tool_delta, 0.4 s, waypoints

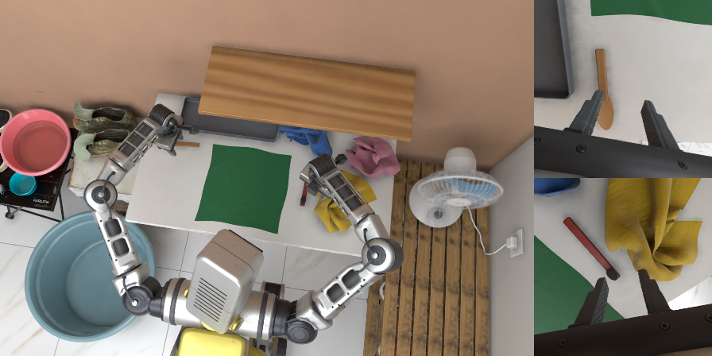R 129 1433 462, 0 100 0, 80 0 -60, 41. L -334 1459 634, 0 100 0, -32 0 -95, 52. Base. Camera 2320, -2 94 33, 100 2 0

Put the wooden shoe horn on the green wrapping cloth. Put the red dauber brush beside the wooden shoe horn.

R512462525500500464500 L492478520500500480497 B500500500
